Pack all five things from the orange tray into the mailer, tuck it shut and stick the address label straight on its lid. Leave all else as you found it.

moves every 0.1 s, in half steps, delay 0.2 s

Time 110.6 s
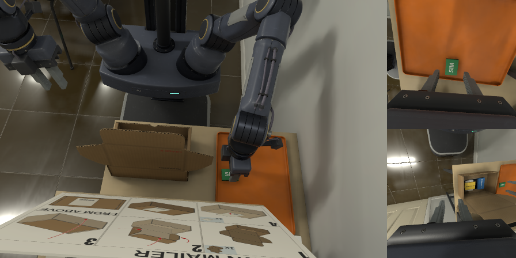C559 R429654365522597494597477496031e407615444 L540711338499600500500500400056e560629411

L501532502
L501518502
hold
L499500503
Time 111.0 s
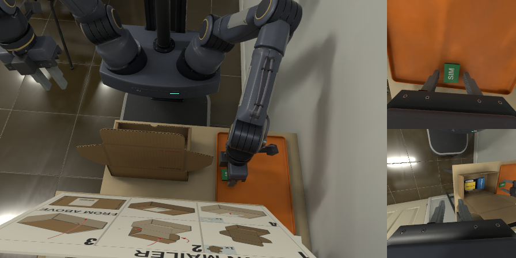C559 R429654364522597494597477496031e407615444 L541720338500600500500500400056e560631408

L498498501500500500467
hold
hold
hold
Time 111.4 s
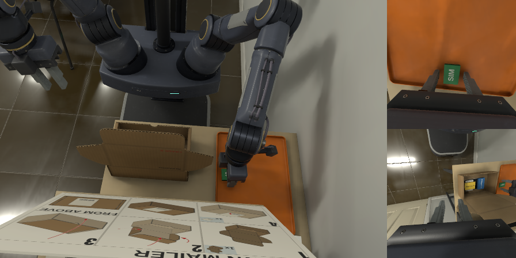C559 R429654365522597494597477496031e407615444 L540720338500600500501500400056e560631408

hold
hold
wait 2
L501474502
L498446505
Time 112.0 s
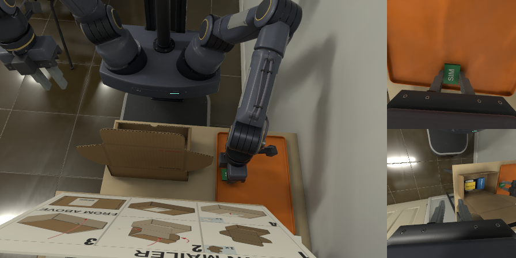C559 R429654364522597494597477496031e407615444 L540720338500600500500500400035e560631408

L486424516
L471420530
L453434548500502500500
L436452559
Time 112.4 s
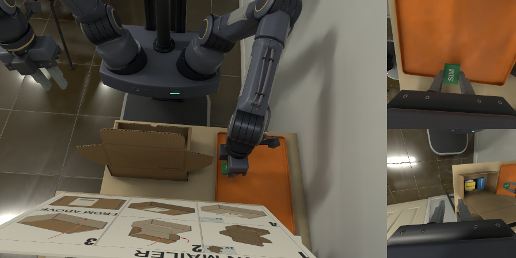C559 R429654364522597494597477496031e407615444 L539711340500600500501500400035e560628412

L422466555500504500500
L413474541
L404482523e477500485
L403490504501502502500
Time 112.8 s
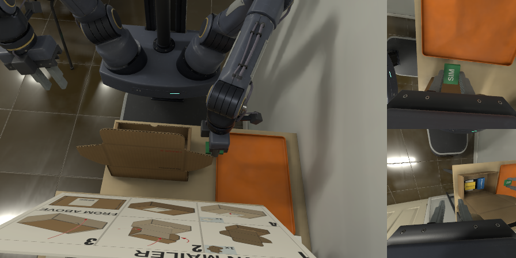C559 R429654365522597494597477496031e407615444 L524699351500600499498499400035e557622420

L401496494501504502500
L402498491
L418500492
L441500494500502500500
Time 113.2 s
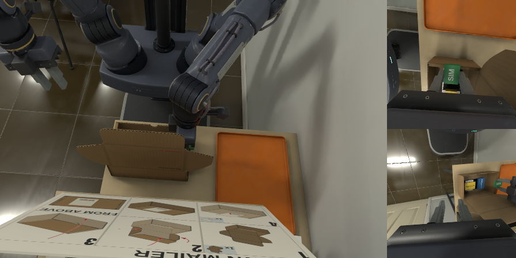C559 R429654364522597494597477496031e407615444 L503697352500600500496500400035e550623415

L470498497
L491498500
L501498502498500501500
hold
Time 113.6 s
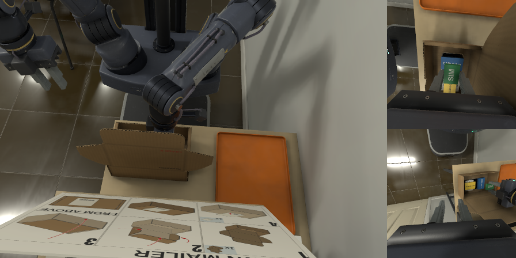C559 R428654364522597494597477496031e407615444 L493698351500600500496500400035e543625409

L501502502
L501520502
L502540499
L502554499
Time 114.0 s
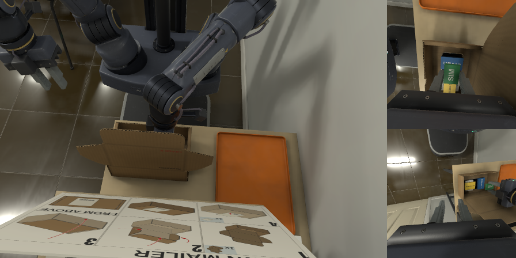C559 R428654365522597494597477496031e407615444 L492698351500600500496500400035e543625410

L502556499
L500546500
L501534502
L501524502
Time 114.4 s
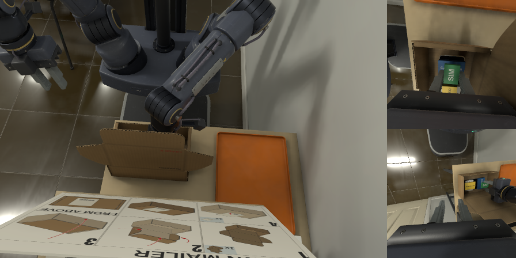C559 R428654364522597494597477496031e407615444 L493709350500600500496500400035e543627407

L501522502500500500514
L501512502500500500511
hold
hold
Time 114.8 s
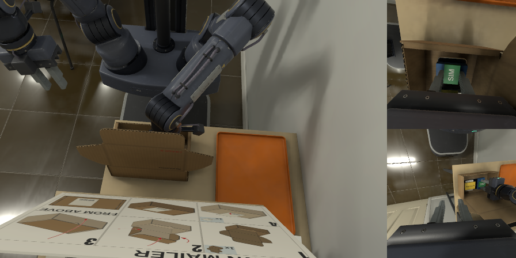C559 R428654365522597494597477496031e407615444 L493715350500600500496500400035e542629405

hold
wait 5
L503500501
hold
hold
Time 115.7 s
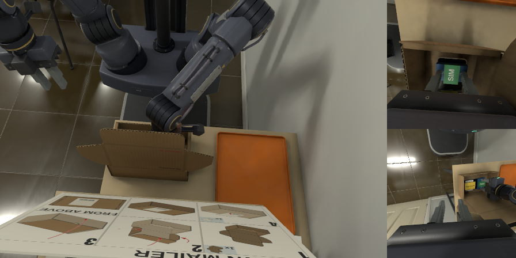C559 R428654365522597494597477496031e407615444 L493715350500600500496500400046e542629405

hold
R504502496499490503500 L501470502
R510508488498480505500 L502440504
R514512484498472510500 L503414505
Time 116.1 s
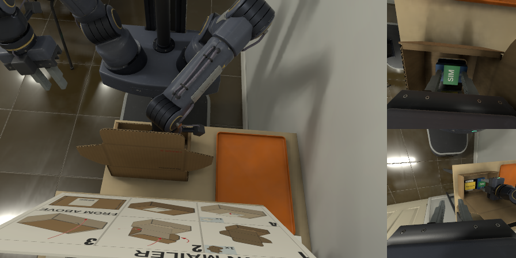C559 R428654365522597494597477496031e407615444 L493715350500600500496500400046e542629405

R515512481498466510500 L507404505500500500484
R516512479499464512500 L525402505
R518514478499464512500 L546408506
R519512479496464511500 L562416507
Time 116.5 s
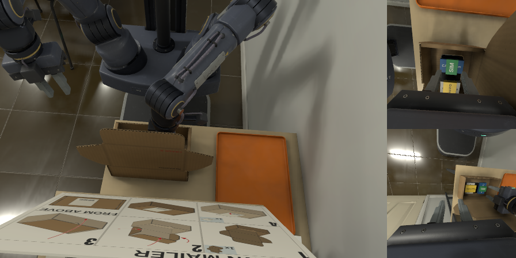C559 R431656361518598497597483516031e409616438 L494699350500600500496500400046e543625410

R516512479496464509500 L568422506
R513512478497464508500 L570426492501500502500
R515512477497462508500 L567428473500500504500
R515510477496462506500 L551444445501500506500
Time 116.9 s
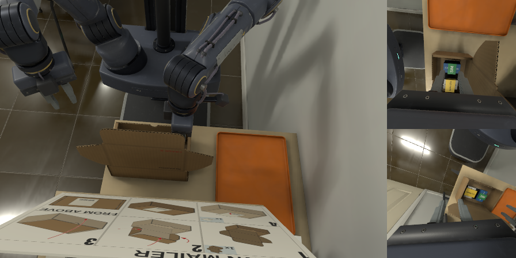C559 R434659356510599499591491541031e412618431 L505681351500600500495500400030e549621417

R513510478498462505500 L534460425500500509500
R512510476497462504500 L520474425500500509500
R516508479496462502500 L513484442501500506500
R512506480496462502500 L506492468
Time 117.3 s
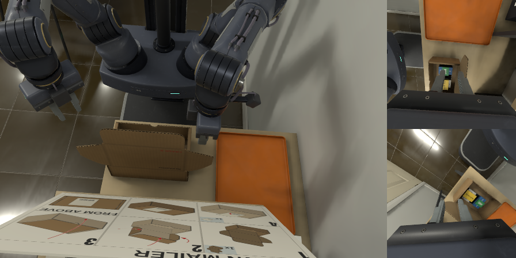C559 R437662350505600500576496565031e414620424 L516668341494600500495500400030e549625412

R512508479496462502500
R512506479497462499500 L498500501498500501500
R512504479497462499500 L499498503
R512504479496462497500
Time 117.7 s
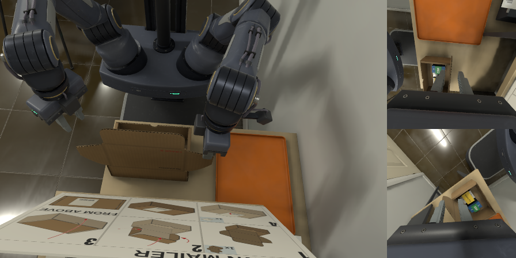C559 R440664345504600499554498584031e416623419 L518666332491600501495500400030e546630404

R512504479498462496500
R512504479498464496500
R512504480498464496500
R508502485498470496500
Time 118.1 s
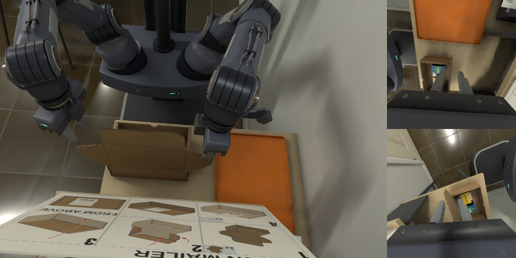C559 R442665340506600499528499596031e418626414 L518666332491600500495500400030e546630404

R505502488498478496500
R504500496499488498500
R503500501
hold
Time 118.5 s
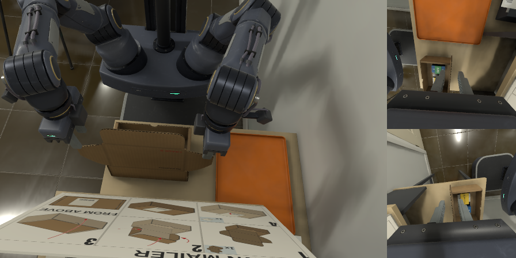C559 R444666336509600500506500600031e419630409 L518666332491600500495500400030e546630404

hold
R501516502 L496516502
R502534504 L495534503
R504542503498502501500 L495542503
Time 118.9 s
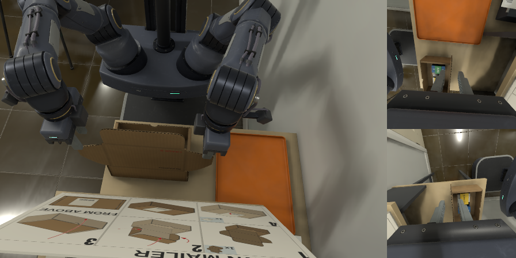C559 R445666336509600500505499600031e420630409 L518666332491600500495500400030e546630404

R504542503 L496542502
R504538503 L496538502
R502532504 L497532504
R501518502 L499518503
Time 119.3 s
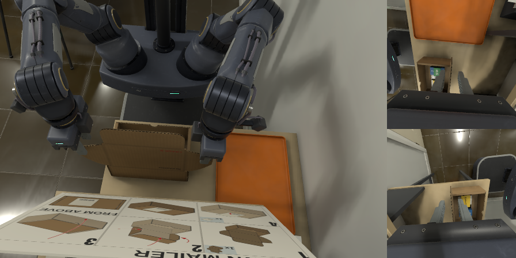C559 R445675336508600499505500600031e417629410 L517675332491600500495500400030e548629405

L499504503
L499500503
R499500503500500500469 L499498503500500500470
L501498502
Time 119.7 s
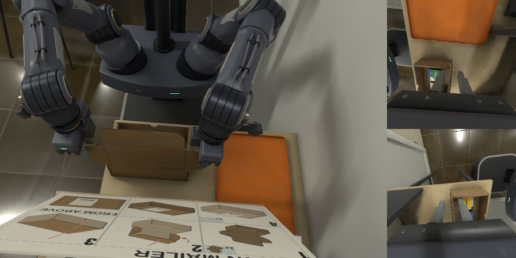C559 R446679336508600499506500600031e416629411 L517679332491600500495500400030e549629406

R501498502
hold
hold
hold
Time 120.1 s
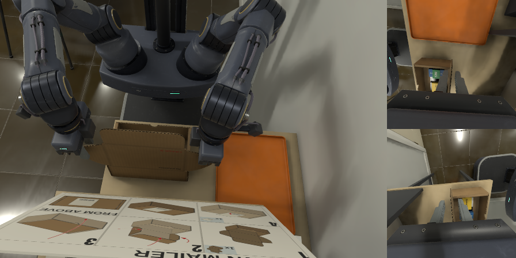C559 R446679336508600499506500600027e416629411 L517679332491600500495500400009e549629406

hold
hold
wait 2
R501498506499510498500 L500498504500490500500
R501498511499522498500 L498498510500478500500
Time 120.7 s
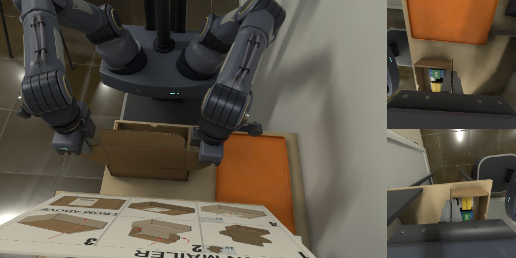C559 R446679336508600500505500600002e416629410 L517679332491600501495500400002e549629405

R503498514499530498500 L498498514499468498500
R503498514500536500500 L499498516500464500500
R505498515500540500500 L497498517500460500500
R505498515500540500500 L496498515500460500500
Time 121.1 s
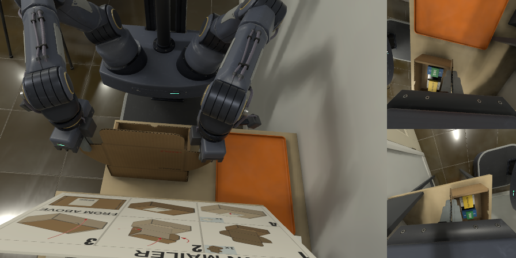C559 R446679338508600498522500598002e416627413 L517679334491600499513500401002e549628408

R505498515500540500500 L495498516500460500500
R505500515500538500500 L494498514500462500500
R507500514500540500500 L492498515500460500500
R509500513500540500500 L492498515500460500500
